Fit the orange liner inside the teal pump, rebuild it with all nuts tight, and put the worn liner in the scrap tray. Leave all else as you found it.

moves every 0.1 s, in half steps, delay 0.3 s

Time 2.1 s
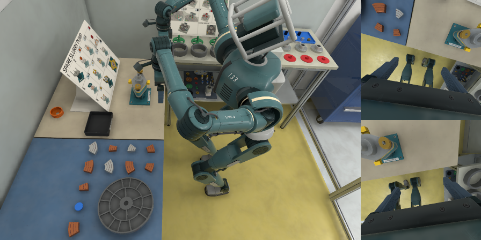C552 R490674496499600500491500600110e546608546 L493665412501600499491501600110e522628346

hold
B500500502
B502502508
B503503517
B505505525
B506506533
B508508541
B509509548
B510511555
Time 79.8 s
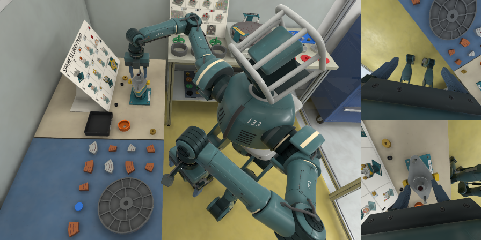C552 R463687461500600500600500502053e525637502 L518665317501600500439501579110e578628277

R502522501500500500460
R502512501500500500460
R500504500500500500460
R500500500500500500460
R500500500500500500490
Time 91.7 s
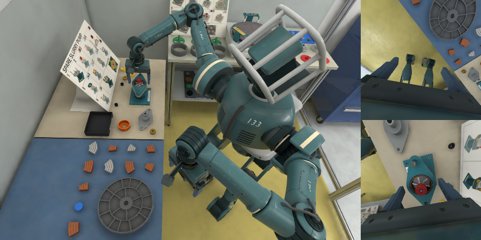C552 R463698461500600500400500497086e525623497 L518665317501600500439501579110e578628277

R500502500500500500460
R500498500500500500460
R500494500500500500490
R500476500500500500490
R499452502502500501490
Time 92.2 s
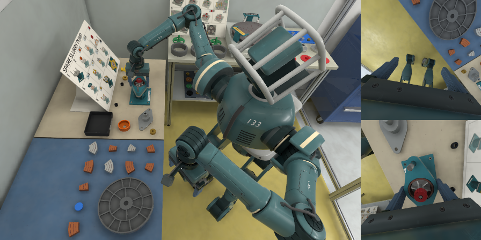C552 R462702460500600500400500497075e523625498 L518665317501600500439501579110e578628277

R499420502
R499400502
R501422513500504500500
R503458528500510500500
R508486563500522500500e536496507
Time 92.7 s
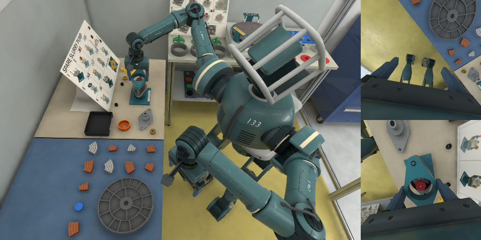C552 R462689461500600500400500497075e526622497 L517665317501600500439501579110e578628277

R513496600500534500500
R517498619500544500500
R517502626501548498500
R516528616501544498500
R513560603502536501500e515520510
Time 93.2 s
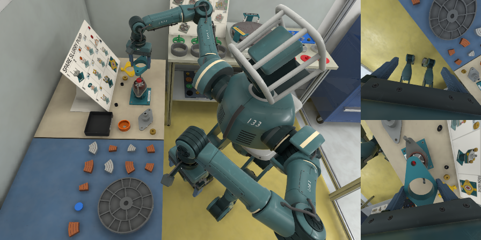C552 R465681477500600499401500517075e535619498 L518665317501600500439501579110e578628277

R509594566502520501500e500530514
R504614529502508501500e484532513
R503616507e473530511
R501602498e473528508
R499582497500500500500e474524507
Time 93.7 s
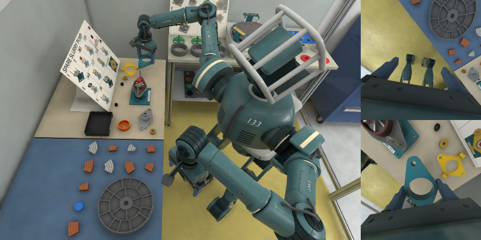C552 R468697503500600499412500547075e541622500 L518665317501600500439501579110e578628277

R501562498
R501540498
R501522498
R500508500
hold
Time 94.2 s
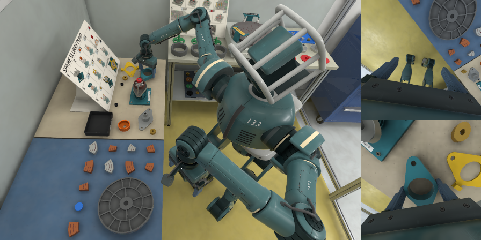C552 R468720503500600500412500548075e535629502 L517665317501600500439501579110e578628277

hold
R500504500500500500512
hold
hold
R500500500
R500492500
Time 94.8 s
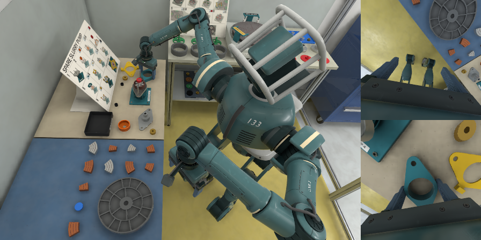C552 R468722503500600500412500548080e533630502 L518665317501600500439501579110e578628277

R500478500
R500456500500500500460
R499430497500500500460
R497410483500500500460e526476493
R494402462500500500460e520476492
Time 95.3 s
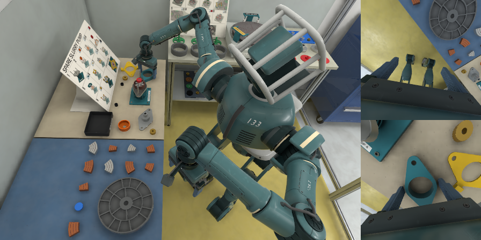C552 R468719503500600500412500548087e534629502 L518665317501600500439501579110e578628277

R492400437e511472488
R489402416e498468484
R486420402500502500500e486474486
R487450397e472484488
R488482398498502499500
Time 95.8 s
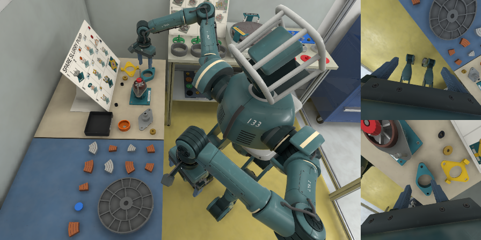C552 R467694493499600500412499547045e539622500 L518665317501600500439501579110e578628277

R487504405
R488518420
R493524445
R496518471
R499508487
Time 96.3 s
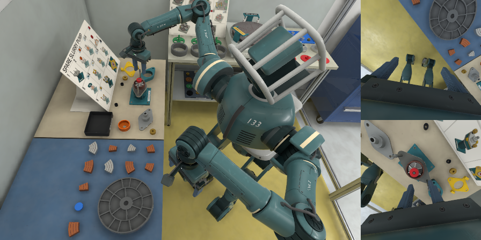C552 R463686466500600500413500549037e532618496 L518665317501600500439501579110e578628277

hold
hold
hold
R499514502500528500500
R499526502500550500500
R500526500500536500500
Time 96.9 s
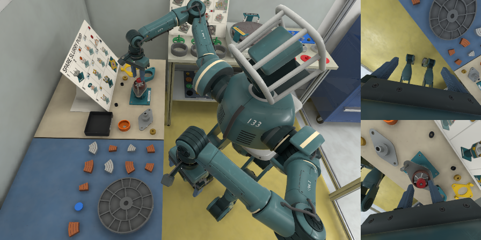C552 R462689460500600500413500549037e527619496 L518665317501600500439501579110e578628277

R500518500500512500463
hold
hold
R500500500
R500500500500492500500
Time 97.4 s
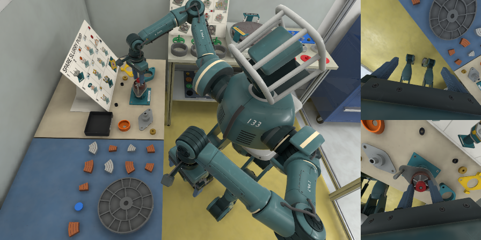C552 R462694461500600500427500568033e525618495 L518665317501600500439501579110e578628277

R500500500500450500500e501518510
R500500500500406500500
R500500500500386500500
R500500500500382500500
R497500501498382499500e498530513
